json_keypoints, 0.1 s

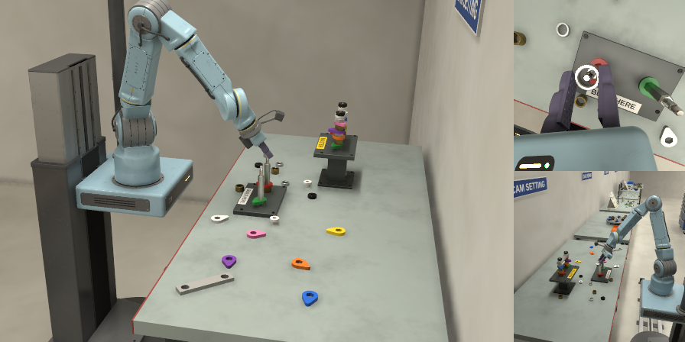R 495 -49 143, 50 28 -82, 50 -87 1, 25. Base. Camera 790 -1773 783, -17 91 -37, 98 20 2
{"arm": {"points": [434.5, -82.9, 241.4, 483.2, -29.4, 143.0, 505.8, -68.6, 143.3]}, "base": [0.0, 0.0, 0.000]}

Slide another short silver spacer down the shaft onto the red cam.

{"arm": {"points": [434.5, -82.8, 221.2, 485.5, -33.4, 122.8, 503.4, -64.2, 123.0]}}
